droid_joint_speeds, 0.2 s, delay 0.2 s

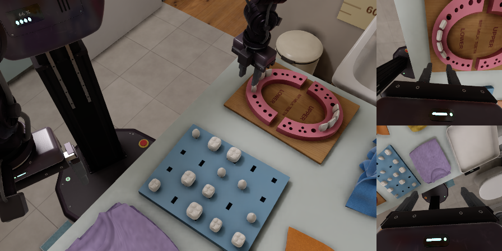R joints 133 21 -123 93 -74 39 155, 487 -134 332, 1 1 -100, 1 -100 -1, 110. L joints 77 101 -96 119 -73 -6 31, 278 429 99, 0 0 -100, 97 24 0, 36. Torso joints 790. Base. Camera 788 -42 831, -50 27 -82, 49 87 -1

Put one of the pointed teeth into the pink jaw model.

[0.01, 0.02, 0.00, 0.03, 0.00, -0.01, 0.01, 0.00, -0.10, -0.69, 0.08, 0.17, -0.10, -0.21, 1.09, 0.67, 0.000, 0.000, 0.000, 0.00]
